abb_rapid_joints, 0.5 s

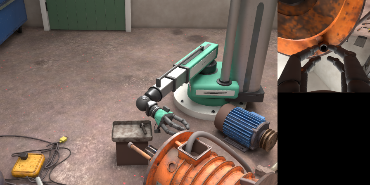R joints -59 109 109 82 -79 163, 234 762 311, -73 67 -13, -62 -72 -31, 22, tips 19 -20 146, 18 18 147, -18 16 146, -18 -16 147. Torso joints 12. Camera 349 1907 1184, 6 -86 -51, -100 -6 -1
MoveAbsJ [-58.7,109.2,109.2,82.4,-78.6,163.4], vmax, fine, tool0;
g_MoveTo 21.9;
Set_thumb [18.6,-20.0,146.3];
Set_index [18.4,17.9,146.8];
Set_middle [-18.4,16.5,146.2];
Set_ring [-18.4,-15.9,146.8];
Set_torso [12.3];

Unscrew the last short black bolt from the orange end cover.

MoveAbsJ [-58.7,109.3,109.4,82.1,-78.6,163.3], vmax, fine, tool0;
g_MoveTo 12.2;
Set_thumb [18.7,-10.7,145.1];
Set_index [18.4,10.0,143.9];
Set_middle [-18.4,6.5,144.0];
Set_ring [-18.4,-5.1,143.9];
